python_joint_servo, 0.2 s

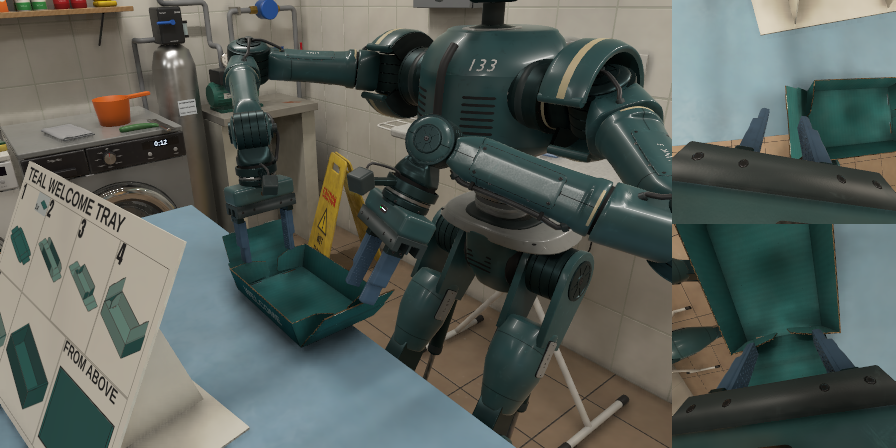R joints 99 36 -109 103 -83 69 -24, 448 -114 62, 1 11 -99, 100 -1 1, 75. L joints 65 51 -63 126 -122 87 51, 454 162 115, 46 -14 -88, -28 -96 1, 40. Torso joints 390. Base. Camera 829 643 477, -52 -75 -41, -81 59 -4
right.servo_j([1.732, 0.627, -1.897, 1.806, -1.452, 1.209, -0.424])
right.gripper.move(0.075)
left.servo_j([1.127, 0.889, -1.095, 2.201, -2.121, 1.515, 0.898])
left.gripper.move(0.040)
torso.move(0.390)
base.move(0.000, 0.000, 0.000)

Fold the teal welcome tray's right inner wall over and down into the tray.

right.servo_j([1.711, 0.617, -1.913, 1.787, -1.456, 1.208, -0.425])
right.gripper.move(0.070)
left.servo_j([1.121, 0.909, -1.089, 2.198, -2.118, 1.513, 0.898])
